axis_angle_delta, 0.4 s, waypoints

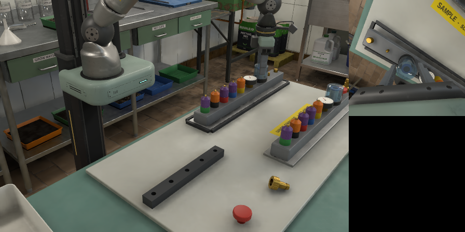R 525 336 106, 0 0 -100, 62 -79 0, 56. Camera 1079 -722 542, -59 65 -48, 74 68 0

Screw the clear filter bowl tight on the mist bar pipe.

position: 0.0 0.0 -0.1; rotation: 0.00 0.00 1.00 50.4
